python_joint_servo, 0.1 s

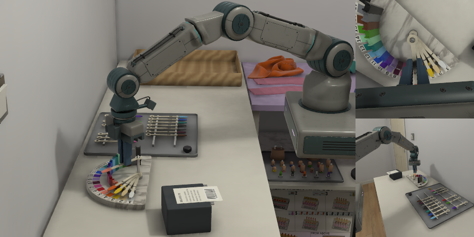R joints -28 63 2 56 -3 62 -16, 655 333 89, 0 -1 -100, -73 68 -1, 7. Torso joints 534. Base. Camera 433 1792 806, 5 -93 -37, -100 -5 0
arm.servo_j([-0.496, 1.095, 0.036, 0.970, -0.046, 1.078, -0.284])
arm.gripper.move(0.007)
torso.move(0.534)
base.move(0.000, 0.000, 0.000)

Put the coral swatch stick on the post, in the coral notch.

arm.servo_j([-0.496, 1.103, 0.036, 0.968, -0.047, 1.071, -0.284])
arm.gripper.move(0.000)
